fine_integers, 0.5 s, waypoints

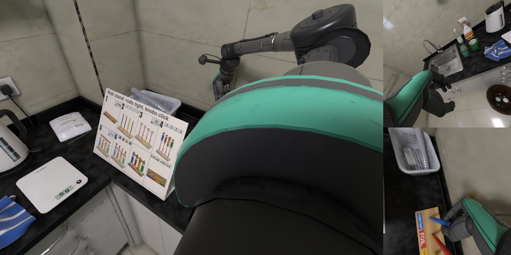R 252 -745 1022, -21 27 -94, 57 -75 -34, 3, tips 15 33 124, 16 59 126, 7 44 65, -10 41 57, -21 40 52. L 386 300 1181, -1 0 -100, -99 -14 1, 30, tips 15 -24 125, 24 -69 126, 6 -69 126, -10 -41 66, -21 -39 59. Base. Head -63 38. Camera 51 -77 1433, 34 -70 -63, -89 -45 2
25153,-74541,102197,-26619,-8902,1563,328,1452,3303,12416,1569,5891,12591,673,4371,6516,-959,4056,5736,-2138,4017,5230,38636,30046,118081,23700,-20581,-141,3026,1468,-2409,12457,2424,-6944,12588,602,-6926,12557,-1026,-4054,6639,-2119,-3934,5928,0,0,0,-11007,6669

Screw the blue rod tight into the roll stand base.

25004,-74513,102211,-27015,7634,-1295,0,1658,3841,12218,1680,5234,12333,677,4506,6446,-1000,4256,5712,-2160,4174,5231,38655,30046,118077,23697,-20582,-135,2980,1480,-2380,12455,2417,-6872,12589,600,-6930,12554,-1030,-4057,6652,-2156,-3935,5856,1,3,1,-10998,6670
